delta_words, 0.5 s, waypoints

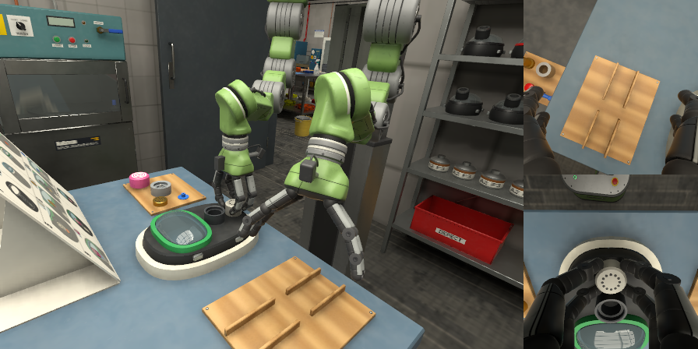R -47 367 657, 1 100 -2, 68 -2 -73, 20, tips 21 -16 145, 18 20 146, -18 20 146, -18 -20 146. L 74 289 375, -21 89 -40, -88 0 47, 126, tips 18 90 136, 18 -90 137, -18 -90 136, -18 90 137. Base. Camera 435, 3 39 92, 100 -6 0

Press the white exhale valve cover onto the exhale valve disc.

R left 51 up 34 away 21 ccw 8 open 22t498487501i500509500m500509500r500491500 L right 0t500500500i500500500m500500500r500500500 B500500500
